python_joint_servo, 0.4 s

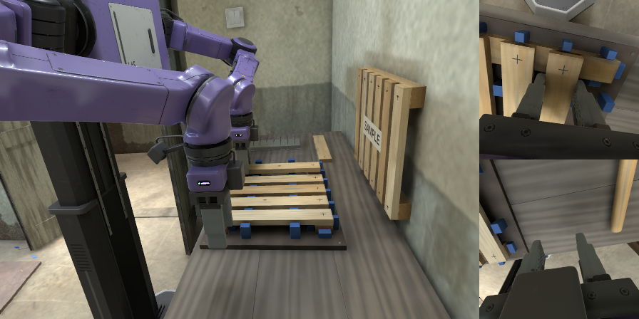R joints 68 84 88 131 -82 -88 74, 353 -307 912, 0 0 -100, 2 -100 0, 47. L joints 69 36 78 120 -89 -94 118, 334 69 861, 0 0 -100, -2 100 0, 39. Torso joints 830. Base. Camera 476 -708 1193, -18 91 -36, 98 16 -10
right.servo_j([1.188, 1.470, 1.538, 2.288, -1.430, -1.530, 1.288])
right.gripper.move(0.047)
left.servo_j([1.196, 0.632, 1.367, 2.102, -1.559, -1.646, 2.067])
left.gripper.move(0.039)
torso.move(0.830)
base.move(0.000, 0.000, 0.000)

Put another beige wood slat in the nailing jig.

left.servo_j([1.176, 0.624, 1.351, 2.076, -1.598, -1.616, 2.050])
left.gripper.move(0.000)
